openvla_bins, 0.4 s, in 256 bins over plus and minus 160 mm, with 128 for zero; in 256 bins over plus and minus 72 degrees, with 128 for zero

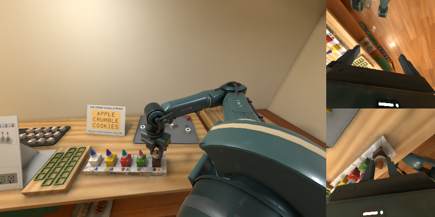R -29 195 472, 0 85 52, 89 24 -40, 32. L -318 211 114, 0 85 52, -67 39 -63, 110. Base. Head -48 31. Camera 519, 0 -85 -52

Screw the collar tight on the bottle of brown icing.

128 128 128 128 165 151 0 128 128 128 128 128 128 255 128 128 128 128 128
